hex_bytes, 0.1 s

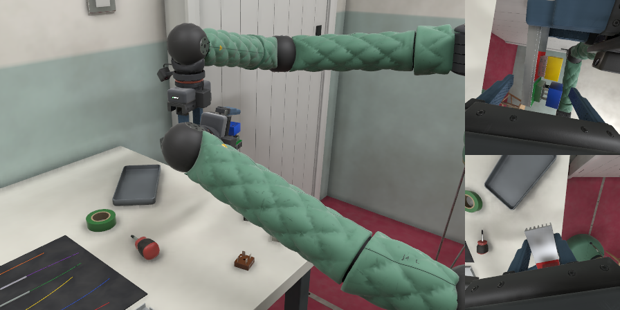R -96 361 921, 0 100 0, 46 0 89, 44. L -7 349 881, 36 26 90, 18 -96 21, 105. Camera 516, 0 41 91, 100 0 0

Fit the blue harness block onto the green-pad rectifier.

801802800800800801B1B7F88008167337D37CE0A8
